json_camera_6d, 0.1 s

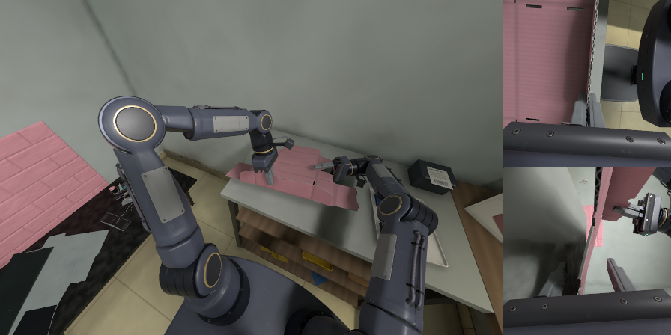R 278 19 722, -99 13 11, -17 -63 -76, 60. L 71 48 615, 24 83 50, -42 55 -72, 2. Base. Camera 619, 0 -67 -75
{"right": {"position": [0.278, 0.019, 0.722], "rotation": [0.030, 0.768, -0.640, -0.167, -0.627, -0.761], "gripper": 0.060}, "left": {"position": [0.071, 0.048, 0.615], "rotation": [0.874, 0.036, -0.484, -0.421, 0.551, -0.721], "gripper": 0.002}, "base": [0.000, 0.000, 0.000]}

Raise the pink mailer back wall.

{"right": {"position": [0.278, 0.019, 0.722], "rotation": [0.028, 0.769, -0.639, -0.167, -0.627, -0.761], "gripper": 0.020}, "left": {"position": [0.071, 0.048, 0.615], "rotation": [0.874, 0.034, -0.485, -0.421, 0.550, -0.721], "gripper": 0.000}, "base": [0.000, 0.000, 0.000]}
